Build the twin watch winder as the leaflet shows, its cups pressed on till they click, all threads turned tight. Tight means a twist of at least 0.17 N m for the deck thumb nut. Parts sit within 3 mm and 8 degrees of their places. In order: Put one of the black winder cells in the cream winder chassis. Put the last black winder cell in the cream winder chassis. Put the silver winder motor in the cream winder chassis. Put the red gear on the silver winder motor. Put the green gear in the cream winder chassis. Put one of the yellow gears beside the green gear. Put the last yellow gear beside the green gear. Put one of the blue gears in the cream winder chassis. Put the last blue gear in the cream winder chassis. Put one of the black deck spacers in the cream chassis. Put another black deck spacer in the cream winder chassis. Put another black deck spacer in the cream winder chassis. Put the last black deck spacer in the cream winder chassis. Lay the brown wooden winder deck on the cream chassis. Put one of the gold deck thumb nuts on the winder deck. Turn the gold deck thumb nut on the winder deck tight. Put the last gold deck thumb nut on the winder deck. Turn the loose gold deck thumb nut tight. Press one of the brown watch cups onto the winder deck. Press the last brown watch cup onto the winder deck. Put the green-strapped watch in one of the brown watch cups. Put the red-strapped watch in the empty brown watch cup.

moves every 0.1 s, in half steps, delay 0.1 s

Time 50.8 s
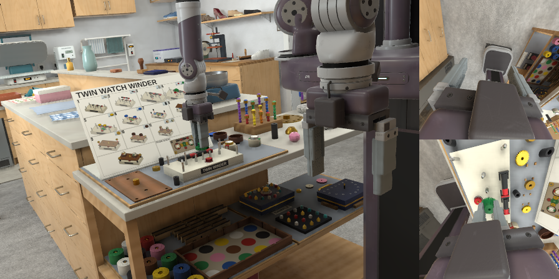C515 R488579527501600500443501582021e499452523 L544553375501600501440500580094e573436395

R502500500
R502504500
R504510501
R504514501
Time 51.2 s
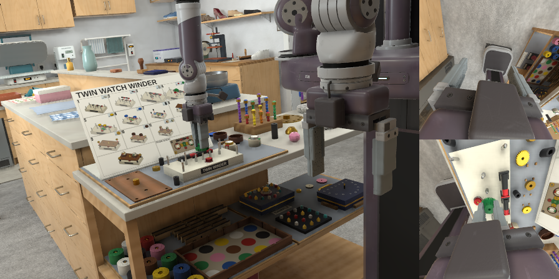C515 R488580527501600500443501582021e499453523 L544553375501600501440500580094e573436395

R504516501
R502518498
R504524501
R504524503
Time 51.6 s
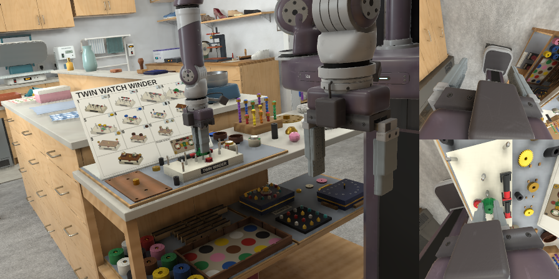C515 R488585527500600500443500582021e497458524 L544553375501600501440500580094e573436395

R504514501
R504506501
hold
hold
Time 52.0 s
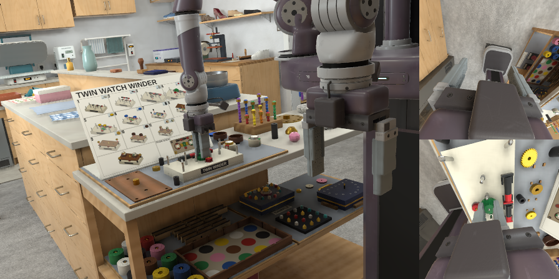C515 R488587527500600500443500582021e496460524 L544553375501600501440500580094e573436395

hold
R504500501500500500510e489500505 Le502500500
hold
hold
R502498500
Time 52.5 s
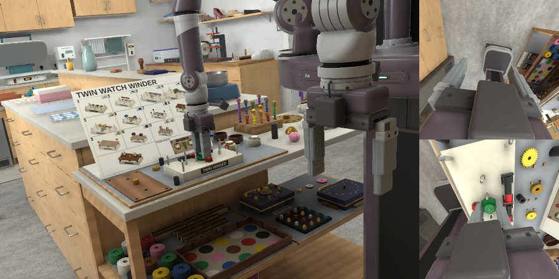C515 R488587527501600500443500582031e495460524 L544553375501600501440500580094e573436395

R502492500
R502480498
R501466506
R503454521
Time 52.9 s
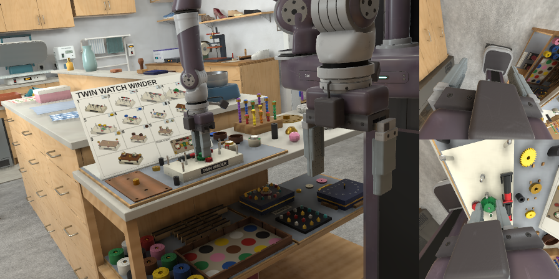C515 R488585527501600500443500582031e495458524 L544553375501600501440500580094e573436395

R501456547502500502508
R501472577
R498490599
R499506603
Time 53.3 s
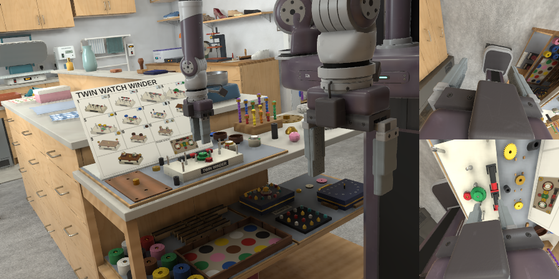C515 R488577537499600501443499582039e501451530 L544553375501600501440500580094e573436395

R500520597
R500532583
R500536559
R501536533
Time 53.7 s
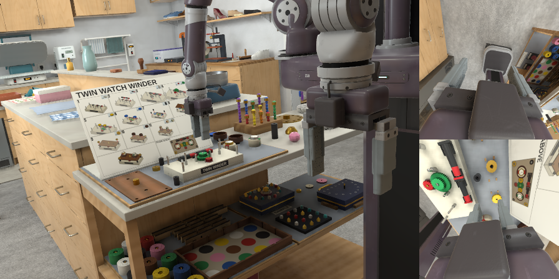C515 R487583560500600500443500582039e505460545 L544553375501600501440500580094e573436395

R502528514
hold
hold
R502498498
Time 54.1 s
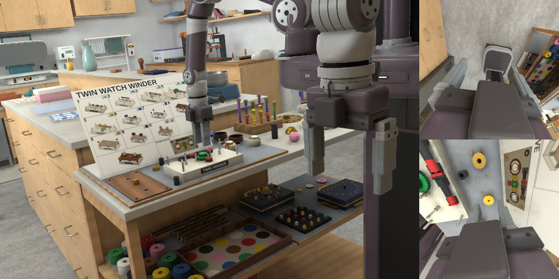C515 R487588563500600500443500582039e505464547 L544553375501600501440500580094e573436395

R502498500500500500500
hold
hold
R502506498
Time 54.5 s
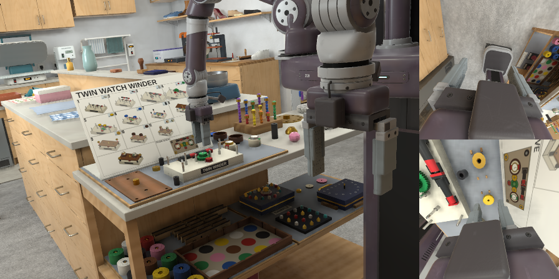C515 R487588563500600500443500582039e505464547 L544553375501600501440500580094e573436395

R503514496
R500522498
R500526500500500500500
R502524500
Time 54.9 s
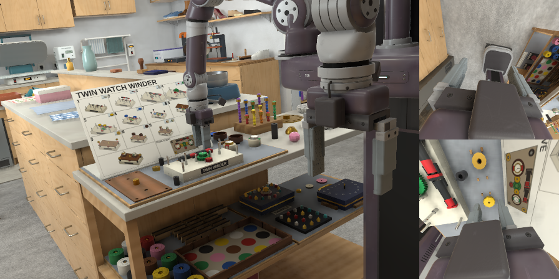C515 R487591562500600500443500582039e504467547 L544553375501600501440500580094e573436395

R502520498
R502514498
R502506500
R502500500
